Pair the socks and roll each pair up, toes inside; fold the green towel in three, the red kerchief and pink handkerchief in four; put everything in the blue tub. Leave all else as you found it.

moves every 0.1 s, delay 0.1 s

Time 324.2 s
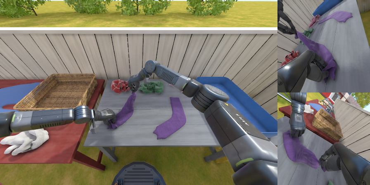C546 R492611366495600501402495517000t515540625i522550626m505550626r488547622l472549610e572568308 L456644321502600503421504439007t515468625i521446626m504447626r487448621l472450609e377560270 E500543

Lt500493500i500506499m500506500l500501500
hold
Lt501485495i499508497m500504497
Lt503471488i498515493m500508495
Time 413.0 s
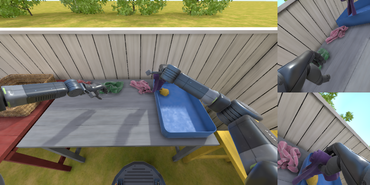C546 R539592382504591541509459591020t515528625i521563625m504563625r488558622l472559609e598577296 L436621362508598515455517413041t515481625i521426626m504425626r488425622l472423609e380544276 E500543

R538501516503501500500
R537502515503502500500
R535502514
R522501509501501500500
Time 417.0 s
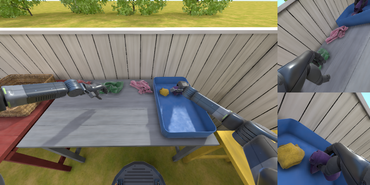C546 R584633391507592540515460590020t515528625i521563625m504563625r488558622l472559609e611588279 L436621362508598515455517413041t515481625i521426626m504425626r488425622l472423609e380544276 E500543

R499502495
hold
hold
hold
R501500502497500500500
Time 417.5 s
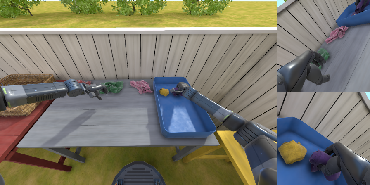C546 R583634389506593537516462591020t515528625i521563625m504563625r488558622l472559609e612588278 L436621362508598515455517413041t515481625i521426626m504425626r488425622l472423609e380544276 E500543

R501501504494500501500
R501501508491500502500
R502502510488499502500
R502503512486499502500
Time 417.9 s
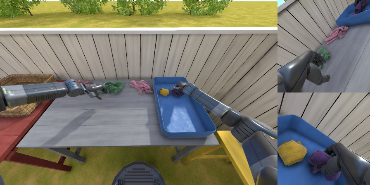C546 R584635391504596528516472595020t515528625i521563625m504563625r488558622l472559609e610586282 L436621362508598515455517413041t515481625i521426626m504425626r488425622l472423609e380544276 E500543

R503503512486500502500
R501502511488500502500
R502502511490500502500
R502502511491500502500
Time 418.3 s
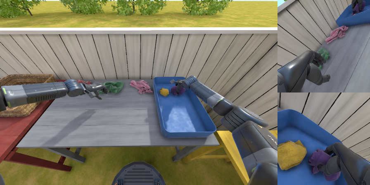C546 R584637396501600509516491598020t515528625i521563625m504563625r488558622l472559609e602581291 L436621362508599515455517413041t515481625i521426626m504425626r488425622l472423609e380544276 E500543

R502502511491500501500
R501501509492500501500
R501501507495500501500
hold
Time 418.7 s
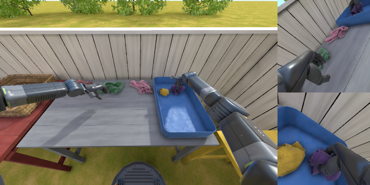C546 R585639400499600496516504599020t515528625i521563625m504562625r488558622l472559609e591577299 L436621362508598515455517413041t515481625i521426626m504425626r488425622l472423609e380544276 E500543

R501499500499500500500
hold
hold
hold
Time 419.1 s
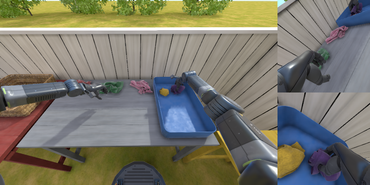C546 R585639401499600495516506599020t515528625i521563625m504562625r488558622l472559609e587576302 L436621362508598515455517413041t515481625i521426626m504425626r488425622l472423609e380544276 E500543

R500499498501501499500t500501499i500501500r500501500l500501500
R500499497502501499500t500493500i500509501m500509501r499511502l500509502
Rt500481500i500521501m500520501r500525502l499525501
R500500497502500500500t500475500i500526500m500524501r500530500l499527500
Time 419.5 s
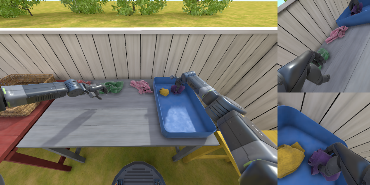C546 R585639400500600496517504599029t515524625i521569626m504567626r487564623l472564611e588577301 L436621362508598515455517413041t515481625i521426626m504425626r488425622l472423609e380544276 E500543

R500499497m500517500r501521499l500522497
R500499497502500500500i500510499m500512499r500511498l502513497
Rr500506499
R499499497501500500500
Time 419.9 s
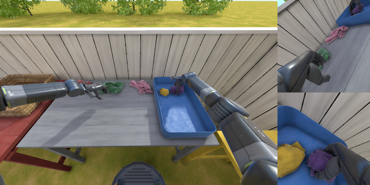C546 R585639400500600499517501599074t515502624i521592626m504590626r487590622l472591609e591578299 L436621362508598515455517413041t515481625i521426626m504425626r488425622l472423609e380544276 E500543

R500498497502500500500
hold
R501498498501500500500
R500497498501500499500
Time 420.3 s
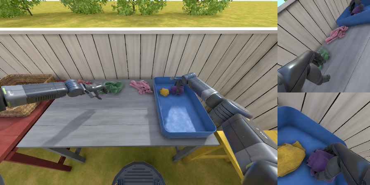C546 R585639399500600500517500599076t515501624i521592625m504592625r487593622l473594607e593579298 L436621362508598515455517413041t515481625i521426626m504425626r488425622l472423609e380544276 E500543

R500497498502500499500
R500497498e505498498
R500497498502500500500
hold
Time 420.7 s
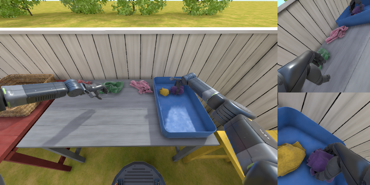C546 R585638399501600502517497599076t515501624i521592625m504592625r487593622l473594607e595578297 L436621362508598515455517413041t515481625i521426626m504425626r488425622l472423609e380544276 E500543

R500497499501500500500
R501497499501500500500
R500497499502500500500
R500497498
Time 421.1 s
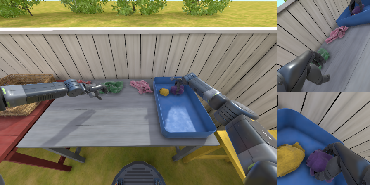C546 R585637399501600504517496599076t515501624i521592625m504592625r487593622l473594607e596578296 L436621362508598515455517413041t515481625i521426626m504425626r488425622l472423609e380544276 E500543

hold
hold
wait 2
R500493499502500500500
R500485498503500499500
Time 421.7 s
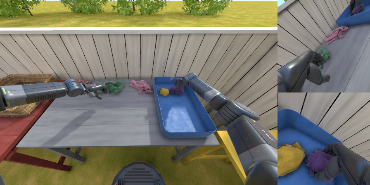C546 R585637399501600505517495598076t515501624i521592625m504592625r487593622l473594607e597578296 L436621362508598515455517413041t515481625i521426626m504425626r488425622l472423609e380544276 E500543

R500477496504500499500
R500471494506500499500
R500469492506499500500
R499469490505498500500
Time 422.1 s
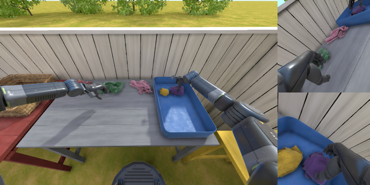C546 R585628398502599512517488598076t515501624i521592625m504592625r487593622l473594607e603577293 L436621362508598515455517413041t515481625i521426626m504425626r488425622l472423609e380544276 E500543

R497471487504497500500
R494473483503497499500e518490488
R493476479502497499500
R493478478502497500500
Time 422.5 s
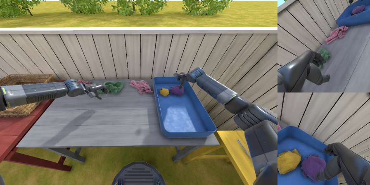C546 R583617393503598518513482597076t515501624i521592625m504592625r487593622l473594607e611574288 L436621362508598515455517413041t515481625i521426626m504425626r488425622l472423609e380544276 E500543

R494484480502498500500
R495489485501499500500
R497494492 L500499499
hold
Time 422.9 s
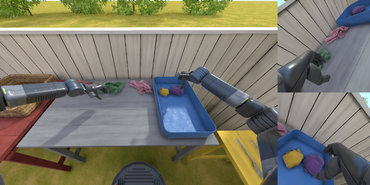C546 R581610386503598521510479597076t515501624i521592625m504592625r487593622l473594607e616572283 L436621362508598515455517413041t515481625i521426626m504425626r488425622l472423609e380544276 E500543

hold
hold
hold
hold
B500505500
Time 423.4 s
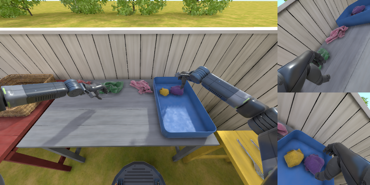C546 R580609385502598521510479597076t515501624i521592625m504592625r487593622l473594607e617572282 L436621362508598515455517413041t515481625i521426626m504425626r488425622l472423609e380544276 E500543

B500515500
B500527500
B500538500
B500547500
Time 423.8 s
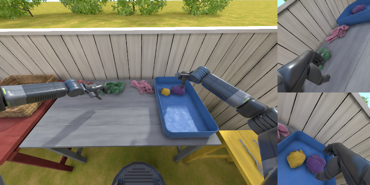C546 R580610385502598520510479597076t515501624i521592625m504592625r487593622l473594607e614572283 L435620362507599515455517413041t515481625i521426626m504425626r488425622l472423609e378544276 E500543

B500554500
B500559500
B500561500
B500561500
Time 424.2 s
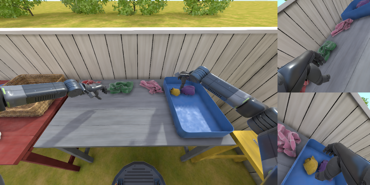C546 R580609385502598521510479597076t515501624i521592625m504592625r487593622l473594607e616572283 L435621362508598515455517412041t515481625i521426626m504425626r488425622l472423609e380544276 E500543

B500559500
B500555500
B500548500
B500539500
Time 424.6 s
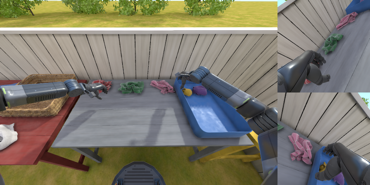C546 R581609385503598521510479597076t515501624i521592625m504592625r487593622l473594607e617572282 L436621362508598515455517413041t515481625i521426626m504425626r488425622l472423609e381544276 E500543

B500528500
B500518500
hold
hold
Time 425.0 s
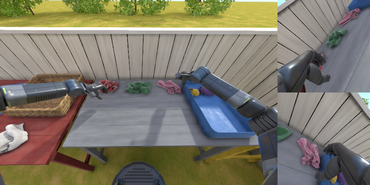C546 R582609385503598521510479597076t515501624i521592625m504592625r487593622l473594607e618572282 L437621362508598515455517413041t515481625i521426626m504425626r488425622l472423609e382544276 E500543

R501500499t500501500m500499500l500498501 B500500500
R493500500500499500500t500507500i500494500m500494500r500494500l500489502
R483500501499497500500t500512500i500489500m500488500r500489500l500484502
R475502502499496500500t500512500i500489500m500488500r500489500
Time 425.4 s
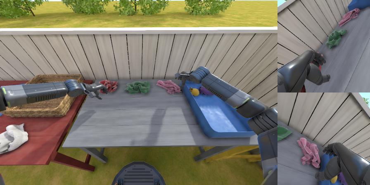C546 R579610385502598520510479597073t515503624i521591626m504590625r487592622l473590609e615572283 L435621362508599515455517413041t515481625i521426626m504425626r488425622l472423609e379544276 E500543

R471505503499495500500t500511500i500489500m500488500r500488500l500490500
R470507504499495500500t500510500i500488500m500488500r500488500l500497500
R470507505499495500500t500509500i500489500m500495500r500489500l500497500
R469507505499495500500t500504500i500494500m500495500r500494500l500497500
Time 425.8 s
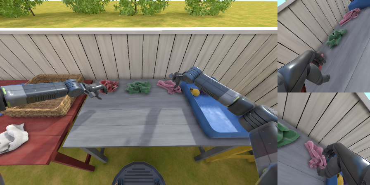C546 R569612387501598519503481598043t515517624i521576626m504575625r487576622l473575610e611574287 L436621362508598515455517412041t515481625i521426626m504425626r488425622l472423609e380544276 E500543

R468507504498494500500t500503500i500497500r500497500
R469507505498494501500t500499500m500499500
R469507505499495501500t500505499i500496499m500499499e481501513
R470507505499496500500t500502500i500500499m500499500
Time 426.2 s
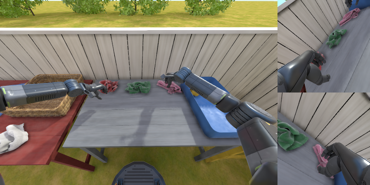C546 R555616389499599516495484599033t515522624i521569626m504570625r487570622l473572610e604576293 L436621362508598515455517413041t515481625i521426626m504425626r488425622l472423609e380544276 E500543

R470507506499496500500t500504500i500499500
R470507506499496500500t500507499i500497500m500498500
R470506506498496500500t499500500i500501501m500499500
R470505507498497500500i500502500
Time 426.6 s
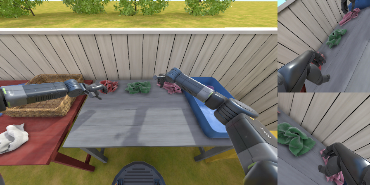C546 R542619391498599514489486598027t515526624i521567625m504569625r487570622l473572610e595577298 L436621362508598515455517413041t515481625i521426626m504425626r488425622l472423609e380544276 E500543

R470506507499497500500m500501500
R470508507499496499500t500498500
R471509507499496500500
R472511507498496500500
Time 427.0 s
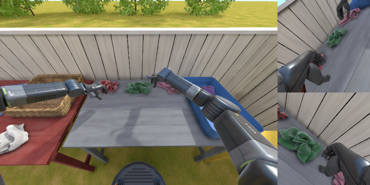C546 R530623395498599511484489598030t515525624i521569625m504569625r487570622l473572610e583578302 L436621362508598515455517413041t515481625i521426626m504425626r488425622l472423609e380544276 E500543

R473514507498496500500
R477518507499497500500
R481522506499497500500
R487526503499497500500
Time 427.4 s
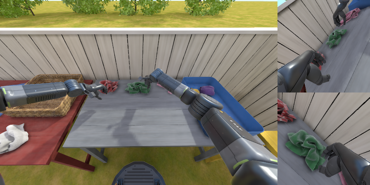C546 R518629398498600508478491597030t515524624i521569625m504570625r487570622l473572610e570578305 L436621362508598515455517413041t515481625i521426626m504425626r488425622l472423609e380544276 E500543

R492527502499498500500
R497524500500499500500
R500517499
R502509499
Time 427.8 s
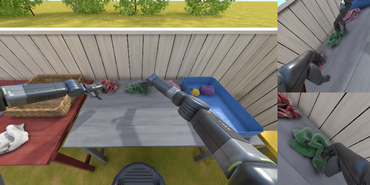C546 R514640399498600506475493597030t515524624i521569625m504570625r487570622l473572610e560581305 L436621362508598515455517413041t515481625i521426626m504425626r488425622l472423609e381544276 E500543

hold
hold
hold
R501500496
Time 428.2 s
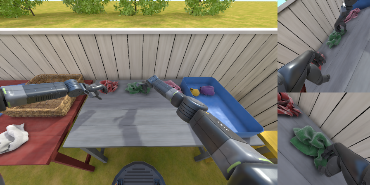C546 R514643400498600507475492597030t515524624i521569625m504570625r487570622l473572610e559582305 L436621362508598515455517413041t515481625i521426626m504425626r488425622l472423609e380544276 E500543

R502500493
R503501488499499500500i500500501
R504501484
R505500481500499500500
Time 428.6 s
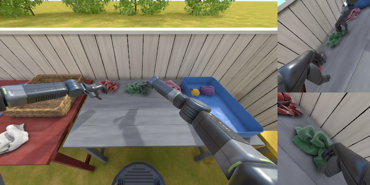C546 R514643396498600507474493596031t515524624i521570626m504570625r487570622l473572610e563583304 L436621362508598515455517413041t515481625i521426626m504425626r488425622l472423609e381544276 E500543

R505500480500499500500
R504500481
R504501481499499500500
R504500481i500499499
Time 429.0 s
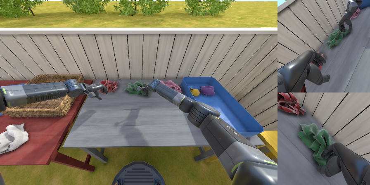C546 R516643389498600507473493596030t515524624i521570626m504570625r487570622l473572610e572587301 L436621362508598515455517413041t515481625i521426626m504425626r488425622l472423609e380544276 E500543

R505500482500498500500
R505501482i500498499
R505501481
R504501481499499500500
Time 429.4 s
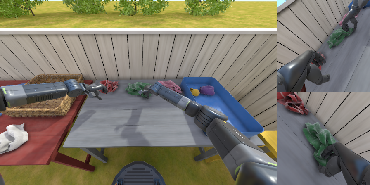C546 R517644382498600507472492596030t515524624i521569625m504570625r487570622l473572610e579590298 L436621362508598515455517413041t515481625i521426626m504425626r488425622l472423609e380544276 E500543

R504501481
R504501482500499500500
R504502481500498500500
R505501481
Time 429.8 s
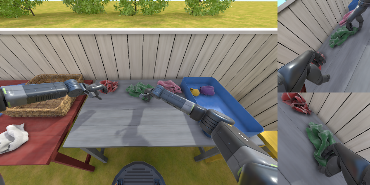C546 R519644374498600507470492595030t515524624i521569625m504570625r487570622l473572610e585592295 L436621362508598515455517413041t515481625i521426626m504425626r488425622l472423609e380544276 E500543

R505502481499499500500
R505502481499499500500
R504502481i500498500
R504502481499499500500m500499501
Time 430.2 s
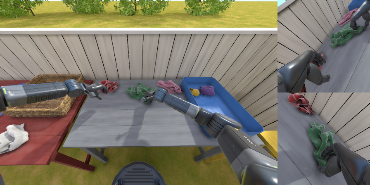C546 R520644367498600507469492595030t515524624i521570625m504570625r487570622l473572610e591593291 L436621362508598515455517413041t515481625i521426626m504425626r488425622l472423609e380544276 E500543

R505502481499498500500
R505502481
R505503480499499499500
R504503480
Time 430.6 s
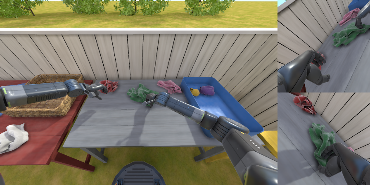C546 R522644360497600507467492594030t515524624i521570625m504569626r487570622l473572610e596594288 L436621362508598515455517413041t515481625i521426626m504425626r488425622l472423609e380544276 E500543

R505503480499499500500
R504503482i500497500
R504503486499499500500
R503503491m500499500
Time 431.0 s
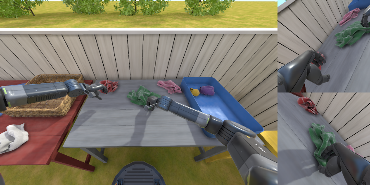C546 R523644353497600508466492594030t515524624i521570626m504569626r487570622l473572610e600596284 L436621362508598515455517413041t515481625i521426626m504425626r488425622l472423609e380544276 E500543

R502503495
Rm500500499
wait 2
R501496498498502499500t500499500i501498499m500501500r500501500l500501500
R502489499498504499500
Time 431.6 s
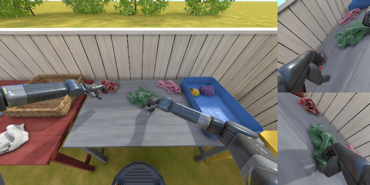C546 R524644351497600508465492593030t515524624i521570626m504569625r487570622l473572610e601596283 L436621363508598515455517413041t515481625i521426626m504425626r488425622l472423609e380544276 E500543

R504482503499508500500
R507478508499512500500i500501500
R511479512499514500500i499502500
R516484516499515500500
